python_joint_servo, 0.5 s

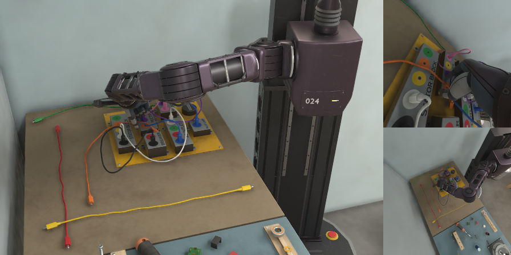R joints 105 41 103 104 -139 -51 65, 8 -528 41, 1 17 -99, -99 12 1, 11, tips 12 23 105, 13 56 105, 5 37 63, -9 34 55, -18 33 50. Torso joints 569. Base. Camera 1250 -377 829, -84 1 -55, 2 100 -1
arm.servo_j([1.825, 0.723, 1.795, 1.811, -2.418, -0.883, 1.127])
arm.gripper.move(0.011)
arm.move_thumb(0.012, 0.023, 0.105)
arm.move_index(0.013, 0.056, 0.105)
arm.move_middle(0.005, 0.037, 0.063)
arm.move_ring(-0.009, 0.034, 0.055)
arm.move_little(-0.018, 0.033, 0.050)
torso.move(0.569)
base.move(0.000, 0.000, 0.000)

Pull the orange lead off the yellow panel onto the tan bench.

arm.gripper.move(0.000)
arm.move_thumb(0.012, 0.033, 0.105)
arm.move_index(0.014, 0.047, 0.106)
arm.move_little(-0.017, 0.033, 0.049)
